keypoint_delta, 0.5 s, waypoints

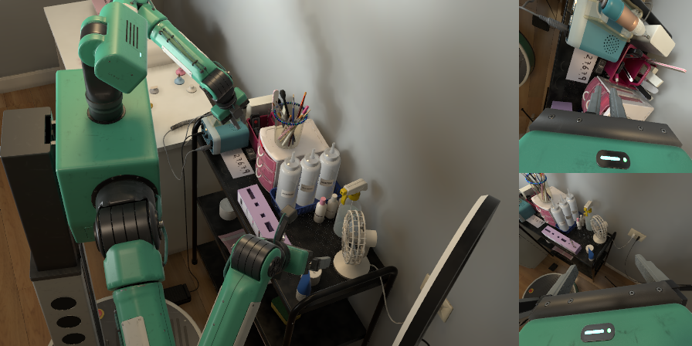R 167 1065 772, 49 67 55, 85 -25 -46, 110. L 39 1347 1483, 36 91 22, 71 -42 56, 16. Base. Camera 1527, 6 73 68, 100 -8 0

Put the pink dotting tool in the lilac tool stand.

R501500500 L597521563460529442446509454 B500500500
